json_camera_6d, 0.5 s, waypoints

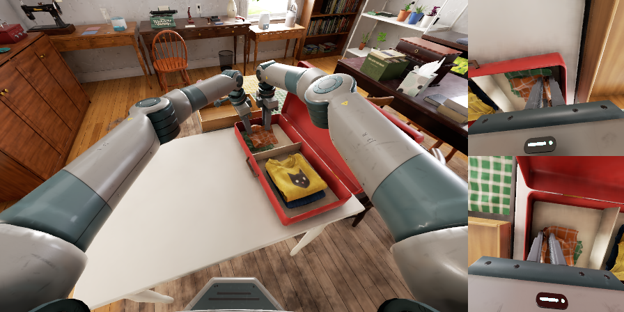R 158 -146 860, 12 67 73, 30 68 -67, 17. L 71 -125 843, 31 60 74, -30 -68 67, 17. Base. Head 0 48. Camera 585, 0 -66 -75
{"right": {"position": [0.158, -0.146, 0.860], "rotation": [0.947, -0.297, 0.123, 0.300, 0.676, -0.673], "gripper": 0.017}, "left": {"position": [0.071, -0.125, 0.843], "rotation": [-0.903, 0.429, 0.030, -0.300, -0.678, 0.671], "gripper": 0.017}, "base": [0.000, 0.000, 0.000], "head": [-0.001, 0.838]}

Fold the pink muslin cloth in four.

{"right": {"position": [0.156, -0.168, 0.846], "rotation": [0.947, -0.298, 0.122, 0.300, 0.681, -0.668], "gripper": 0.017}, "left": {"position": [0.068, -0.146, 0.828], "rotation": [-0.903, 0.429, 0.033, -0.300, -0.682, 0.667], "gripper": 0.017}, "base": [0.000, 0.000, 0.000], "head": [-0.001, 0.838]}
